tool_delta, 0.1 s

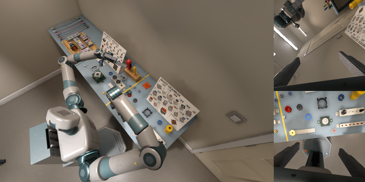R -121 829 302, 0 100 0, 42 0 -91, 128. L -130 730 660, 77 -20 -60, 43 86 27, 128. Base. Camera 1173, -1 87 49, 100 1 0

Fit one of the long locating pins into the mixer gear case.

R500500500500500500500 L572499517501534525500
